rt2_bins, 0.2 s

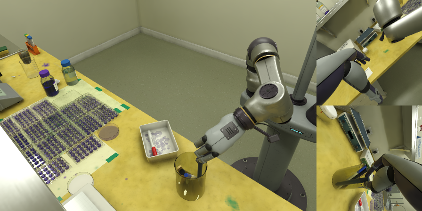R 708 -34 149, 17 -55 -82, 98 3 19, 0, tips 16 38 137, 24 65 138, 5 34 90, -11 28 73. L 478 243 232, 0 0 -100, -99 16 0, 106, tips 17 12 136, 28 -115 137, 6 -116 138, -18 -116 134. Camera 1082 232 723, -50 -58 -64, -71 70 -8

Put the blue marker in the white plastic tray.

0 129 127 149 131 118 128 255 128 128 128 128 128 128 128 128 126 128 129 128 128 128 128 128 128 128 0 128 128 128 128 128 128 128 128 128 128 128 128
